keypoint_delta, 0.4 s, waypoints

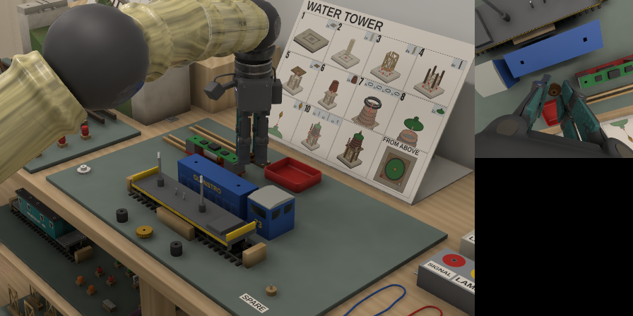R 20 637 1250, -2 100 -1, -10 1 100, 22. Camera 734, 0 46 89, 100 1 0

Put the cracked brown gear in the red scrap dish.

R568525538519500512485500490
